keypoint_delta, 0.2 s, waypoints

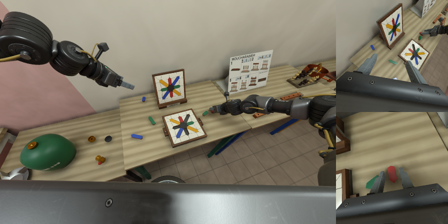R 339 644 513, -16 79 60, 97 0 26, 39. L -194 331 415, 44 77 47, 73 0 -69, 80. Base. Head 1 53. Camera 1487, 0 80 60, 100 0 0

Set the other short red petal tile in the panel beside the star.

R498513504497500498496501499 L500500500 B500500500
